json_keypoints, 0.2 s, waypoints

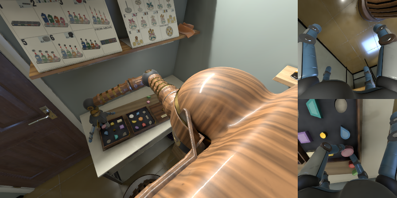R 658 -125 53, 0 0 -100, 95 31 0, 30, tips 0 -24 179, 141 0 161, 0 25 179, -137 0 165. L 89 614 264, 0 0 -100, 0 -100 0, 195, tips 0 110 179, 110 0 179, 0 -110 179, -110 0 179. Base. Head -47 47. Camera 91 -57 854, 46 -50 -73, -73 -68 0
{"right": {"points": [658.0, -124.4, 173.1, 634.3, -132.5, 53.1, 681.3, -116.9, 53.0], "thumb": [0.0, -24.4, 179.5], "index": [141.4, 0.0, 160.9], "middle": [0.2, 24.8, 179.0], "ring": [-137.4, 0.1, 164.9]}, "left": {"points": [89.1, 614.0, 383.7, 88.8, 506.1, 263.9, 88.8, 721.5, 263.5], "thumb": [0.0, 109.8, 178.8], "index": [109.9, 0.0, 178.8], "middle": [0.0, -109.9, 178.8], "ring": [-109.9, 0.0, 178.8]}, "base": [0.0, 0.0, 0.000], "head": [-0.819, 0.821]}

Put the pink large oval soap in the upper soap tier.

{"right": {"points": [657.4, -124.9, 167.3, 641.3, -130.6, 47.3, 673.6, -119.7, 47.3], "thumb": [0.0, -22.3, 178.5], "index": [141.9, 0.0, 160.3], "middle": [0.1, 22.3, 177.9], "ring": [-142.9, 0.1, 160.4]}, "left": {"points": [89.3, 613.9, 383.7, 89.1, 506.1, 263.8, 89.0, 721.5, 263.5]}, "base": [0.2, -0.3, 0.001], "head": [-0.818, 0.821]}
